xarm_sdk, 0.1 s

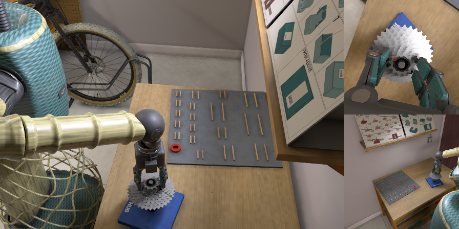R 611 -342 164, 0 0 -100, 95 30 0, 57. Camera 766 -997 1044, -10 73 -67, 99 15 1
arm.set_servo_cartesian([610.6, -341.7, 164.0, -180.0, -0.3, 107.3])
arm.set_gripper_position(435)

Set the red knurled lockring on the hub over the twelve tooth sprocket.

arm.set_servo_cartesian([611.0, -340.5, 168.8, -180.0, -0.3, 107.5])
arm.set_gripper_position(482)
